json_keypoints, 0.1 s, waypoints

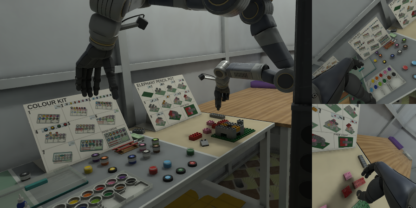R 299 -368 113, 7 3 -100, 29 -96 0, 45, tips 14 17 124, 23 76 125, 6 77 125, -10 40 66, -21 39 60. L 363 400 330, 0 0 -100, -95 30 0, 96, tips 15 12 123, 21 -106 124, 4 -106 125, -13 -107 122, -28 -104 102. Base. Camera -95 856 422, 53 -82 -21, -85 -52 -9
{"right": {"points": [291.3, -371.0, 233.2, 289.8, -337.0, 113.7, 308.7, -398.9, 113.3], "thumb": [14.5, 16.8, 124.1], "index": [23.2, 76.4, 125.0], "middle": [6.3, 76.7, 124.9], "ring": [-9.8, 40.1, 65.6], "little": [-21.1, 39.4, 59.5]}, "left": {"points": [362.7, 400.3, 450.2, 307.1, 417.3, 330.2, 417.9, 382.8, 330.1], "thumb": [15.1, 12.0, 123.1], "index": [21.1, -105.7, 124.2], "middle": [4.0, -106.2, 125.3], "ring": [-12.5, -106.9, 121.5], "little": [-28.1, -104.4, 102.2]}, "base": [0.0, 0.0, 0.000]}

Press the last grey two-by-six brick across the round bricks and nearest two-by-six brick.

{"right": {"points": [332.7, -456.0, 230.5, 337.6, -419.4, 111.6, 333.2, -485.1, 109.5], "thumb": [14.5, 16.7, 124.1], "index": [23.2, 76.2, 125.0], "ring": [-10.2, 41.7, 64.1], "little": [-20.9, 39.4, 59.6]}, "left": {"points": [361.9, 400.1, 450.2, 307.0, 416.7, 329.9, 418.0, 383.1, 330.5], "thumb": [15.0, 12.0, 123.1]}, "base": [0.5, 0.2, 0.000]}
